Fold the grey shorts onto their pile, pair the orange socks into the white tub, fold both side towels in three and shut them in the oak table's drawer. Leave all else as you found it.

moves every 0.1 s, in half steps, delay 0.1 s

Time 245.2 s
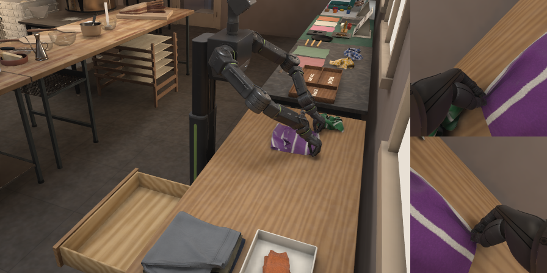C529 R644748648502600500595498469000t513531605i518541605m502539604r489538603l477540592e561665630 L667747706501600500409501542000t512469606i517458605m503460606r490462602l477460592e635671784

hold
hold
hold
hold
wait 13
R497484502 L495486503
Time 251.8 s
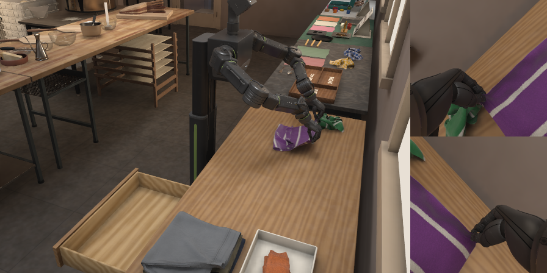C529 R641727649502600499595497469000t513532605i518541605m502539604r489538603l477540592e556654622 L664727708502600499410502543000t513463605i519455606m504460606r490462602l477460592e638661792

R492420506499502491500 L496420505496502491500
R490420507496502491500 L497420502496502491500
R492422506496502491500 L498420504496502491500
R492420506496502491500 L497422502496502491500e506464513
R493422507499500491500 L497420502496504491500
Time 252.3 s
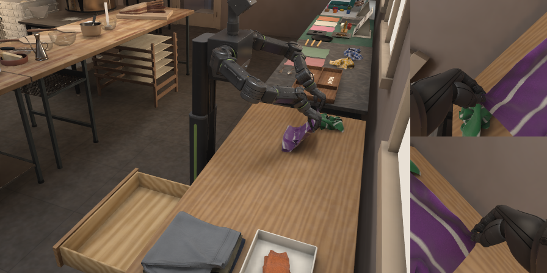C529 R640710650509600496594490468000t513532605i518541605m502539604r489538603l477540592e552647619 L664710708509600496411510544000t513464605i519455606m504460606r490462602l477460592e640655796

R496420508499500491500 L499420503497504492500
R499420506497502492500 L503420505497502492500
R503418505497502492500e501466497 L507420503495502493500
R503420505497502492500e501462497 L508418504495502493500
R502420506497502492500 L508420504495502493500e504456512
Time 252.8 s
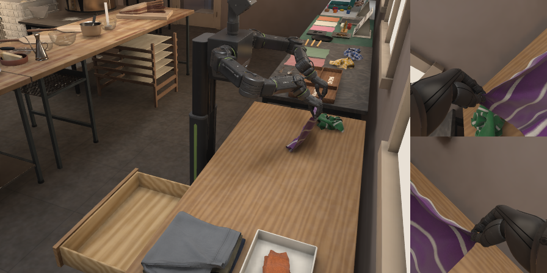C529 R640693651516599495593483468000t513532605i518541605m502539604r489538603l477540592e550641617 L665693709515599493412517545000t513464605i519455606m504460606r490462602l477460592e641647799

R502420506497502492500 L507420503497502492500e505442507
R501418504497504492500 L507420503497502492500e503436505
R502420506497502492500e504480502 L507420503497502492500e500432507
R503420505497502492500e504470502 L507418503495502493500e497438509
R502424506498502494500 L505424504495502493500
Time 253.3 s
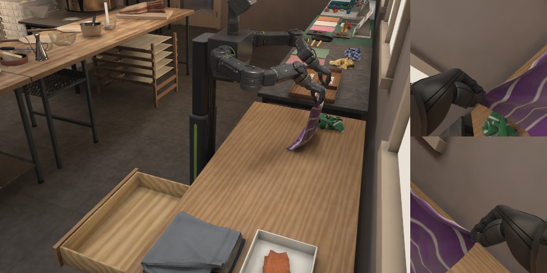C529 R641675652521597492591477466000t513532605i518541605m502539604r489538603l477540592e549633617 L667675709520597490414523546000t513464605i519455606m504460606r490462602l477460592e641636801

R501446504 L502446503
R499472503
hold
R500498500499500498500 L500498500
hold
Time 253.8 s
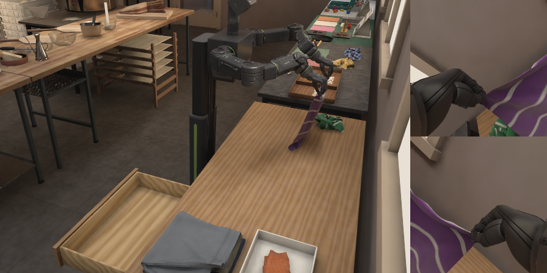C529 R641665653524597491590475466000t513532605i518541605m502539604r489538603l477540592e550629617 L668665710523597487415526546000t513464605i519455606m504460606r490462602l477460592e641629802

hold
hold
hold
hold
hold
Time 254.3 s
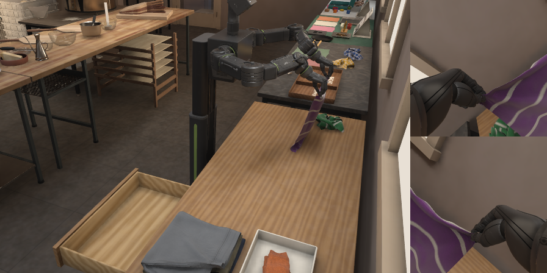C529 R642665653524597491590474466000t513532605i518541605m502539604r489538603l477540592e550629617 L668665709523597487415526546000t513464605i519455606m504460606r490462602l477460592e641629802

R498496501 L498496501
R497488502e503488501 L498488501e500492500
R497472502e503472501 L497472502e502474499
R496454501e503454501 L497454502e502456499
R496438501e503444501 L497440502e501444497
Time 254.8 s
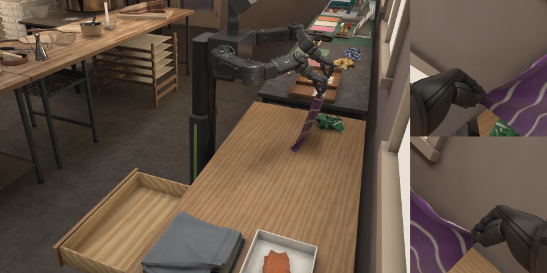C529 R642663653524597491590474466000t513532605i518541605m502539604r489538603l477540592e550627617 L668663709523597487415526546000t513464605i519455606m504460606r490462602l477460592e641628803

R497428499e501438502 L498430501e501438497
R498434501e504442502 L498434501e501442497
R498440501e504444502 L497438499e501444497
R498448501e503448501 L497446499e501448497
R498448501e503448501 L498446501e501448497
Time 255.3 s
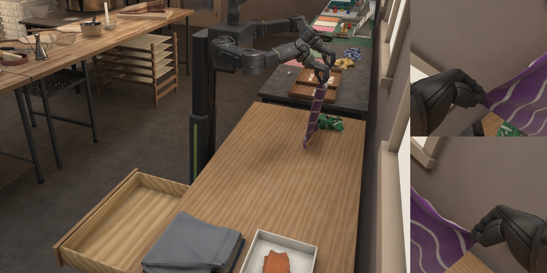C529 R641650653524597491590474466000t513532605i518541605m502539604r489538603l477540592e550615617 L668650709523597488415526546000t513464605i519455606m504460606r490462602l477460592e641615802

R498450501e503450501 L497450502e500450500
R497460502e503454501 L497460502e502454499
R497476502 L497476502
hold
L498498501
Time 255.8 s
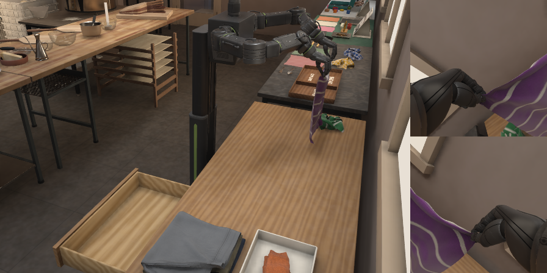C529 R642640653524597491590474466000t513532605i518541605m502539604r489538603l477540592e550604617 L668640709523597487415526546000t513464605i519455606m504460606r490462602l477460592e641604803

hold
hold
hold
hold
hold
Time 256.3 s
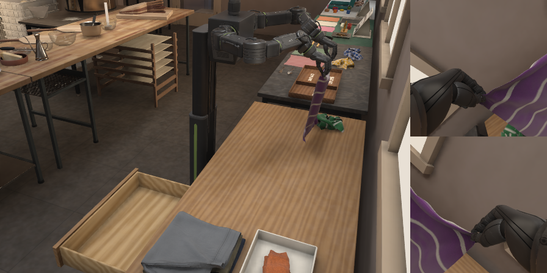C529 R642640653524597491590474466000t513532605i518541605m502539604r489538603l477540592e550604617 L668640709523597488415526546000t513464605i519455606m504460606r490462602l477460592e641604803

hold
hold
hold
hold
hold
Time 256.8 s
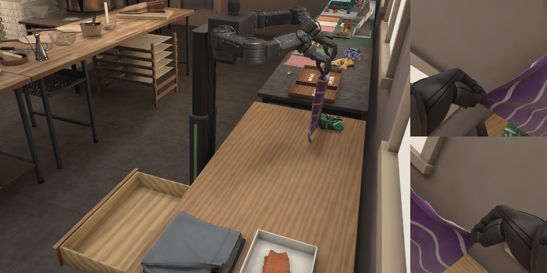C529 R642640653524597491590474466000t513532605i518541605m502539604r489538603l477540592e550604617 L668640709523597488415526546000t513464605i519455606m504460606r490462602l477460592e641604803

hold
hold
hold
hold
hold
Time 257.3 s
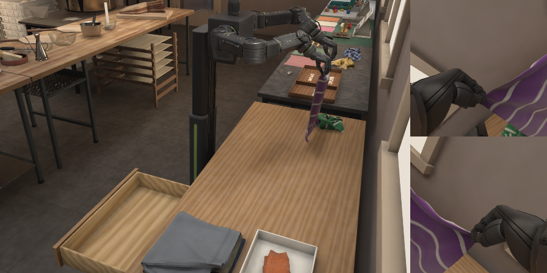C529 R642640653524597491590474466000t513532605i518541605m502539604r489538603l477540592e550604617 L668640709523597487415526546000t513464605i519455606m504460606r490462602l477460592e641604803

hold
hold
hold
hold
hold
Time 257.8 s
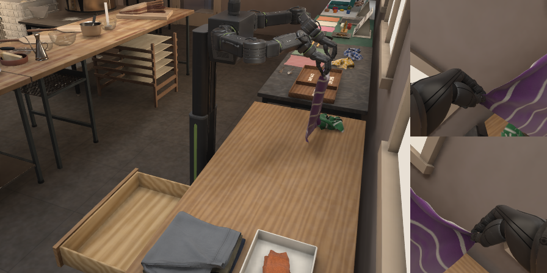C529 R642640653524597491590474466000t513532605i518541605m502539604r489538603l477540592e550604617 L668640709523597488415526546000t513464605i519455606m504460606r490462602l477460592e641604803

hold
hold
hold
hold
hold
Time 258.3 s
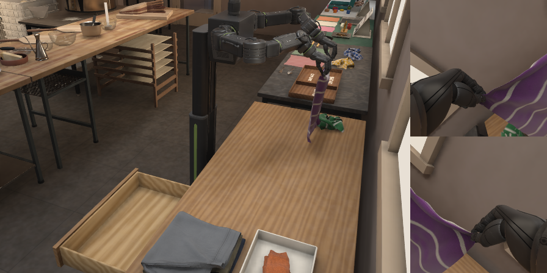C529 R642640653524597491590474466000t513532605i518541605m502539604r489538603l477540592e550604617 L668640709523597488415526546000t513464605i519455606m504460606r490462602l477460592e641604803

hold
hold
hold
hold
hold
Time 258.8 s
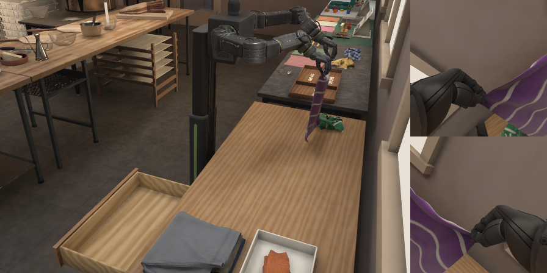C529 R642640653524597491590474466000t513532605i518541605m502539604r489538603l477540592e550604617 L668640709523597488415526546000t513464605i519455606m504460606r490462602l477460592e641604803

hold
B499499500
B497496500
B494491500
B491487500
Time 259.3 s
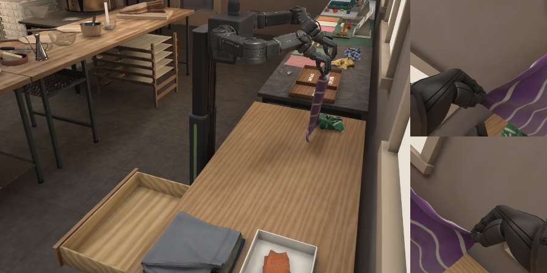C529 R641640653524597491590474466000t513532605i518541605m502539604r489538603l477540592e549604617 L668640709523597487415526546000t513464605i519455606m504460606r490462602l477460592e640604802

B488484500
B486480500
B483476500
B481473500
B478469500
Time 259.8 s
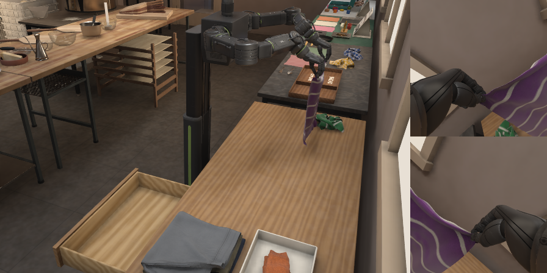C529 R631640647524597491590474466000t513532605i518541605m502539604r489538603l477540592e539604611 L658640704523597487415526546000t513464605i519455606m504460606r490462602l477460592e630604797

B476466500
B474463500
B472460499
B469456499
B467454500
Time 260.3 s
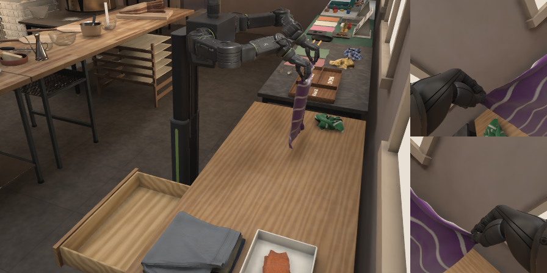C529 R611640636524597491590474466000t513532605i518541605m502539604r489538603l477540592e519604600 L638640693523597487415526546000t513464605i519455606m504460606r490462602l477460592e610604786

B465451500
B464449500
B462446500
B461445500
B460443499
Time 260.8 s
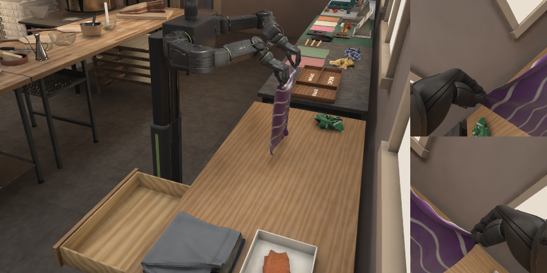C529 R583640620524597491590474466000t513532605i518541605m502539604r489538603l477540592e491604585 L610640677523597487415526546000t513464605i519455606m504460606r490462602l477460592e582604770

B459441499
B457440500
B456439500
B456438500
B456437499
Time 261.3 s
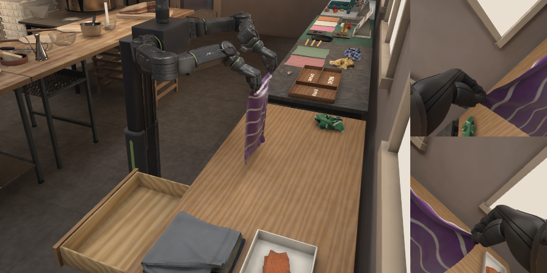C529 R550640601524597491590474466000t513532605i518541605m502539604r489538603l477540592e457604566 L576640658523597487415526546000t513464605i519455606m504460606r490462602l477460592e549604752

B455437499
B455437500
B455437500
B456437500
B456437499
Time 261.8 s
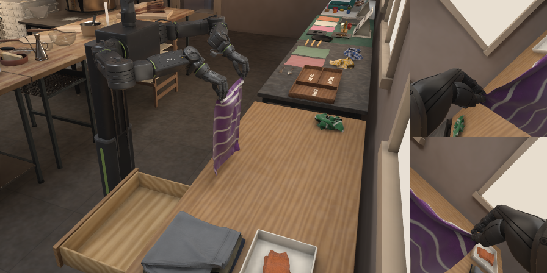C529 R513640582524597491590474465000t513532605i518541605m502539604r489538603l477540592e421604546 L540640638523597487415526546000t513464605i519455606m504460606r490462602l477460592e513604732

B457438500
B457439500
B458441500
B459442499
B460444499
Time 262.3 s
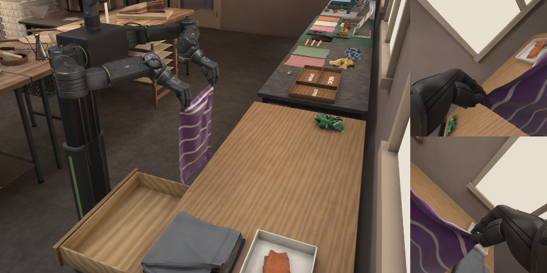C529 R478640562524597491590474465000t513532605i518541605m502539604r489538603l477540592e387604527 L505640619523597487415526547000t513464605i519455606m504460606r490462602l477460592e478604712

B462446500
B463448500
B465450500
B467453500
B469456500
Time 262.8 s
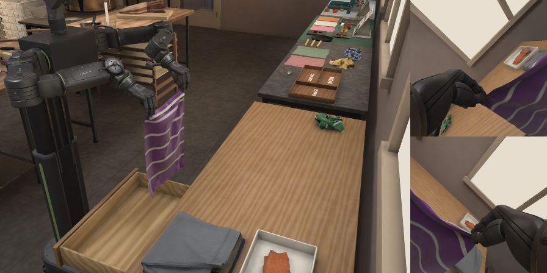C529 R448640545524597491590474465000t513532605i518541605m502539604r489538603l477540592e356604510 L475640602523597487415526547000t513464605i519455606m504460606r490462602l477460592e448604695

B470459500
B472462500
B475465500
B478468499
B480471499
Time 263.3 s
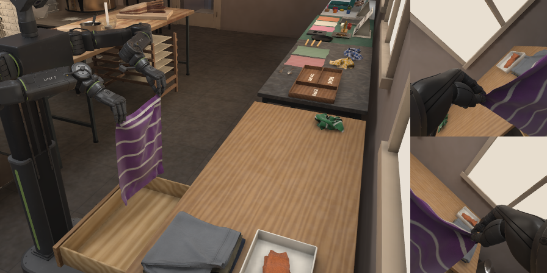C529 R425640533524597491590474465000t513532605i518541605m502539604r489538603l477540592e333604498 L451640589523597487415526547000t513464605i519455606m504460606r490462602l477460592e425604683

B482475500
B485479500
B488482500
B490486500
B493490500
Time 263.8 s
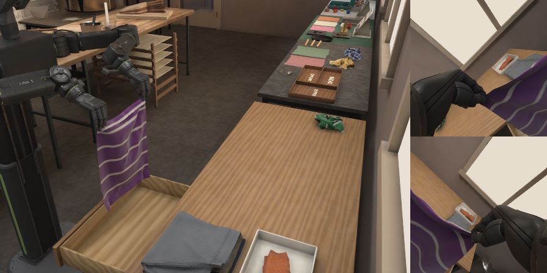C529 R411640525524597491590474465000t513532605i518541605m502539604r489538603l477540592e319604490 L438640582523597487416526547000t513464605i519455606m504460606r490462602l477460592e412604675

B496494500
hold
hold
hold
hold
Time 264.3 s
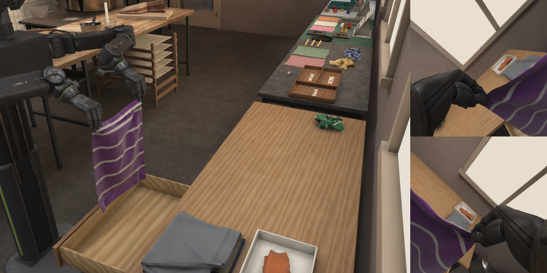C529 R408640523524597491590474465000t513532605i518541605m502539604r489538603l477540592e316604489 L435640580523597487416526547000t513464605i519455606m504460606r490462602l477460592e408604673

hold
hold
hold
hold
hold
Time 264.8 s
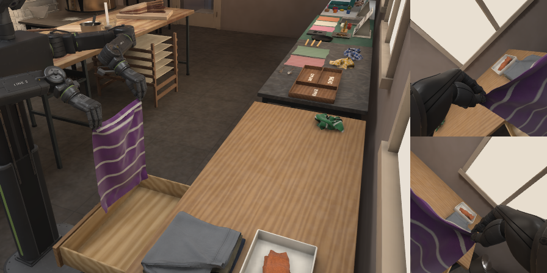C529 R408640524524597491590474465000t513532605i518541605m502539604r489538603l477540592e316604489 L435640580523597487416526547000t513464605i519455606m504460606r490462602l477460592e408604674

hold
hold
hold
hold
hold
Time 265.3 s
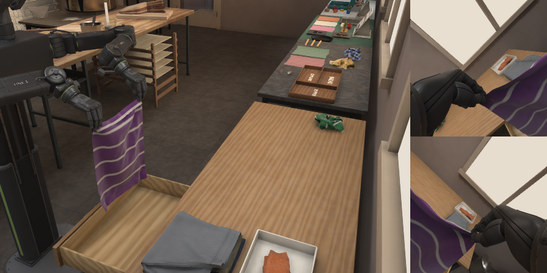C529 R408640524524597491590474465000t513532605i518541605m502539604r489538603l477540592e316604489 L435640580523597487416526547000t513464605i519455606m504460606r490462602l477460592e408604674

hold
hold
hold
hold
hold
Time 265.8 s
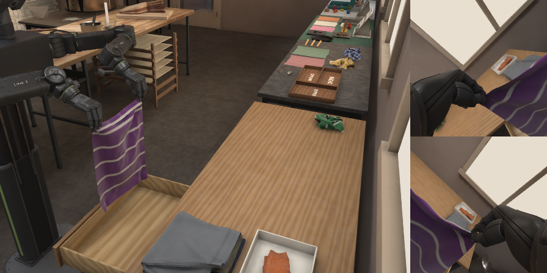C529 R408640524524597491590474465000t513532605i518541605m502539604r489538603l477540592e316604489 L435640580523597487416526547000t513464605i519455606m504460606r490462602l477460592e408604674

hold
hold
R482498505 L483498507499500498500e498490504
R466498511499500498500 L466498514e496480508
R453496516498500497500 L454496517498500497500e494470512
R448496516499500496500 L449496521e492466513
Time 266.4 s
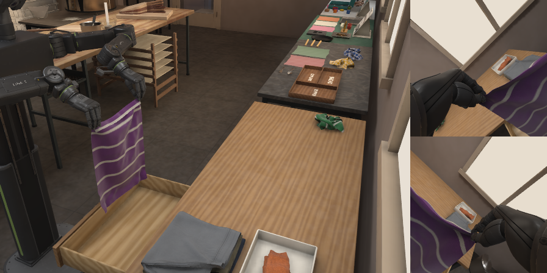C529 R406640524524596490590474465000t513532605i518541605m502539604r489538603l477540592e315604488 L433640581523596487416527547000t513464605i519455606m504460606r490462602l477460592e408603674

R450498515 L450498520498500497500e491464508
R451498514501500497500 L450498520e492468506
R453498516499500498500e475492493 L452498518501500497500e492466503
R453498516498500497500e475482495 L452498518501500497500e492464503
R453498516e475474495 L452498518e491462501
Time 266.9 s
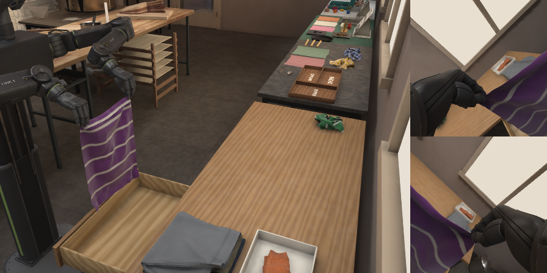C529 R396640527527596490589471465000t513532605i518541605m502539604r489538603l477540592e308604486 L423640585525596486416529546000t513464605i519455606m504460606r490462602l477460592e406596677

R454498515499500498500e476474497 L455498519498500497500e490466500
R466498511e482482498 L467498513e494476499
Re492488498 L483498507
hold
R500498500500500500500
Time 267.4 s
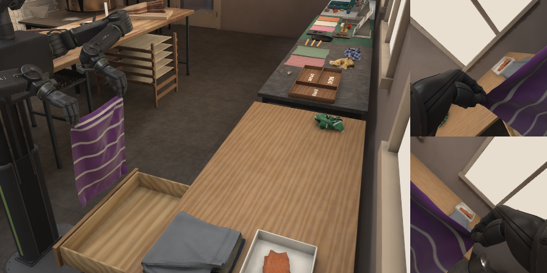C529 R388640530529595489589469466000t513532605i518541605m502539604r489538603l477540592e304600485 L415640588528595485417532546000t513464605i519455606m504460606r490462602l477460592e405589677

hold
L497498502
hold
hold
R497500502
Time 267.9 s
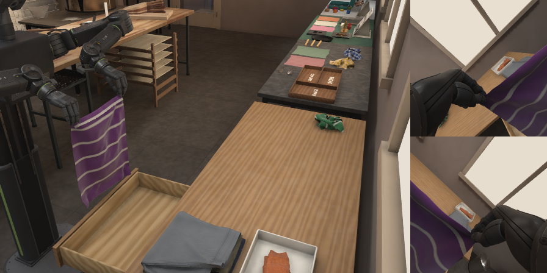C529 R388640530529595489589469466000t513532605i518541605m502539604r489538603l477540592e304599485 L415640588527595485417531546000t513464605i519455606m504460606r490462602l477460592e404589677

R498502501 L498502501
R498510501e502512499 L498510501e501510497
R498522501e502526499 L498522501e501524497
R497536502e502540499 L498536501e502538499
R497550502e503548501 L498550501e503548498
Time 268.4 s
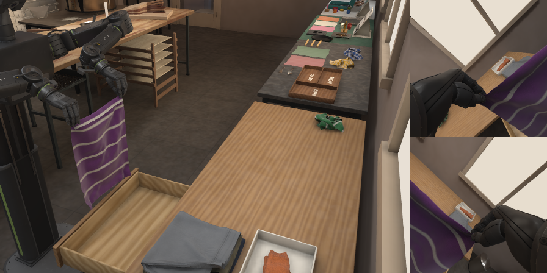C529 R388641530529595489589469466000t513532605i518541605m502539604r489538603l477540592e304601485 L415641588527595485417531546000t513464605i519455606m504460606r490462602l477460592e405591677

R498552501e503550501 L498554501e503552498
R498552501e503550501 L497552502e501550497
R498550501e503550501 L497550502e502552499
R497544502e500546500 L497544502e500546500
R497544502e500546500 L498544501e500548500
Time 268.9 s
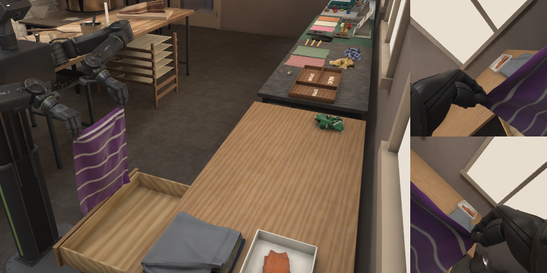C529 R388653530529595489589469466000t513532605i518541605m502539604r489538603l477540592e304612485 L415653588527595485417531546000t513464605i519455606m504460606r490462602l477460592e405601677

R498546501e500548500 L498546501e499548498
R498550501e501552502 L498548501e499552498
R498552501e503556501 L498552501e502554499
R498550501e502552499 L498550501e502552499
R498544501e500546500 L498546501e502548499
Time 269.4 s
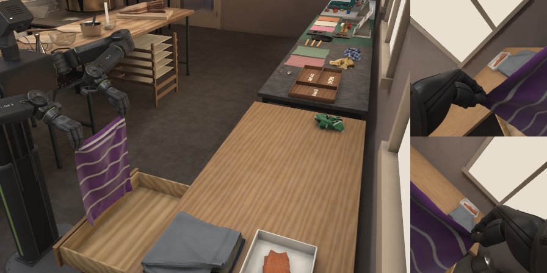C529 R388662530529595489589469466000t513532605i518541605m502539604r489538603l477540592e304623485 L415662588527595485417531546000t513464605i519455606m504460606r490462602l477460592e405612677

R498542501e500544500 L497542502e500546500
R497544502e500546500 L497544502e500546500
R497544502e500548500 L497544502e500546500
R498546501e500548500 L498546501e499548498
R498544501e500548500 L498544501e499548498
